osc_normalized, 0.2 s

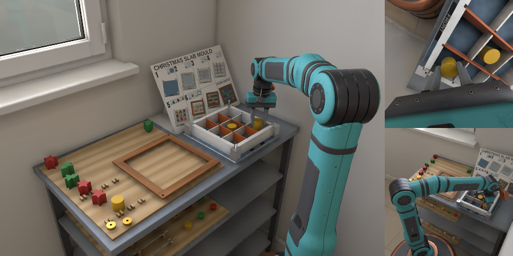R 317 -472 75, 0 0 -100, 93 36 0, 37. Camera 114 743 753, 32 -80 -51, -93 -38 1

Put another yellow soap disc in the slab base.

[-0.005, 0.000, -0.087, 0.000, 0.000, 0.000, 0.51]
